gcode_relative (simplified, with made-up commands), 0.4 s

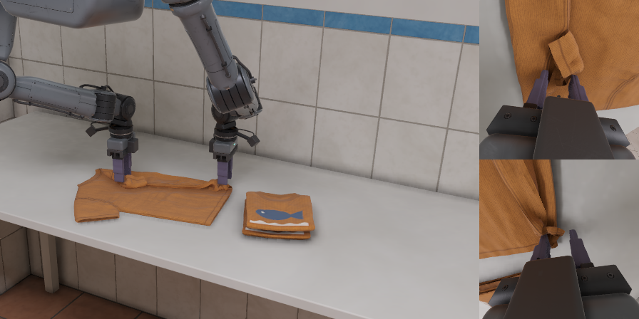R 440 -91 835, 0 0 -100, 92 38 0, 36. L 259 146 834, 0 0 -100, -92 -38 0, 38. Base. Camera -864 -1082 1552, 75 54 -37, 60 -80 4

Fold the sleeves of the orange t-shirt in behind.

T1 G91 G1 X-0.9 Y0.1 Z0.0 A0.0 B0.0 C0.0 S0.4
T2 G91 G1 X0.1 Y0.0 Z0.0 A0.0 B0.5 C0.0 S0.3
